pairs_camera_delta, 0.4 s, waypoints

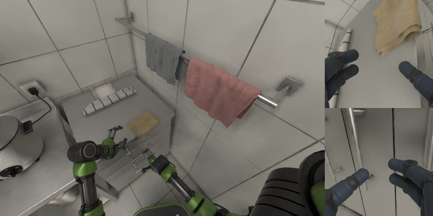R -106 309 878, -53 -17 83, -31 -87 -38, 26, tips 0 -22 145, 12 21 146, -12 21 147. L -217 143 709, 22 -36 91, 37 89 26, 54, tips 0 36 145, 12 -35 147, -12 -35 147. Base. Head -8 48. Camera 973, 0 -67 -74

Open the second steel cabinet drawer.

R: position x=-27 y=+27 z=+69 thumb thumb_x=+0 thumb_y=+0 thumb_z=+0 index index_x=+0 index_y=+0 index_z=+0 middle middle_x=+0 middle_y=+0 middle_z=+0 | L: position x=+0 y=+0 z=+0 grip=-1 thumb thumb_x=+0 thumb_y=+0 thumb_z=+0 index index_x=+0 index_y=+0 index_z=+0 middle middle_x=+0 middle_y=+0 middle_z=+0 | base forward=+0 left=+0 turn_left=+0.0 | head pan=-0.1 tilt=+0.0
